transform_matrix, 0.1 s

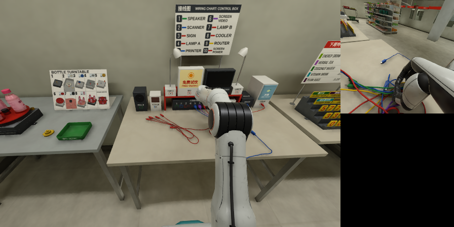R 650 -251 27, 21 -35 -91, -85 -53 0, 0, tips 24 58 156, 27 73 157, 10 62 91, -14 59 81, -31 59 73. Base. Head -3 37. Camera 29 151 622, 80 -4 -60, -5 -100 0
matrix: 0.487 -0.847 0.214 0.650 -0.773 -0.532 -0.345 -0.251 0.407 0.002 -0.914 0.027; gripper: 0.000; thumb: 0.024 0.058 0.156; index: 0.027 0.073 0.157; middle: 0.010 0.062 0.091; ring: -0.014 0.059 0.081; little: -0.031 0.059 0.073
base: 0.000 0.000 0.000
head: -0.051 0.644

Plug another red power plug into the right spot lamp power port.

matrix: 0.497 -0.842 0.209 0.645 -0.776 -0.539 -0.327 -0.242 0.388 0.000 -0.921 0.028; thumb: 0.026 0.071 0.149; index: 0.029 0.062 0.150; middle: 0.010 0.064 0.089; ring: -0.014 0.060 0.079; little: -0.031 0.060 0.072
